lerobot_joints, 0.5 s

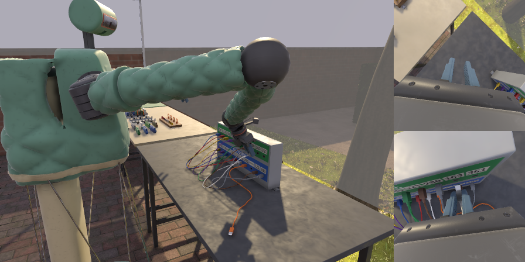R joints 107 43 -126 125 -129 58 -90, 707 -144 159, 50 6 -86, 13 -99 0, 13. L joints 150 90 -146 137 -117 89 -97, 564 507 314, 40 29 -87, 59 -81 0, 24. Torso joints 720. Base. Camera 151 -1140 590, 28 92 -28, 96 -29 -2
{"right_j1.pos": 107.4, "right_j2.pos": 42.6, "right_j3.pos": -126.4, "right_j4.pos": 125.2, "right_j5.pos": -128.5, "right_j6.pos": 58.0, "right_j7.pos": -90.2, "right_grip.pos": 12, "left_j1.pos": 150.3, "left_j2.pos": 90.2, "left_j3.pos": -145.9, "left_j4.pos": 137.2, "left_j5.pos": -116.7, "left_j6.pos": 89.2, "left_j7.pos": -97.4, "left_grip.pos": 22, "t1.pos": 719.6, "forward.pos": 0.0, "left.pos": 0.0, "turn_left.pos": 0.0}

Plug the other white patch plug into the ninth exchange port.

{"right_j1.pos": 107.0, "right_j2.pos": 42.0, "right_j3.pos": -125.8, "right_j4.pos": 122.7, "right_j5.pos": -127.7, "right_j6.pos": 56.4, "right_j7.pos": -92.0, "right_grip.pos": 0, "left_j1.pos": 150.3, "left_j2.pos": 90.2, "left_j3.pos": -145.9, "left_j4.pos": 137.1, "left_j5.pos": -116.7, "left_j6.pos": 89.2, "left_j7.pos": -97.4, "left_grip.pos": 22, "t1.pos": 719.6, "forward.pos": 0.0, "left.pos": 0.0, "turn_left.pos": 0.0}
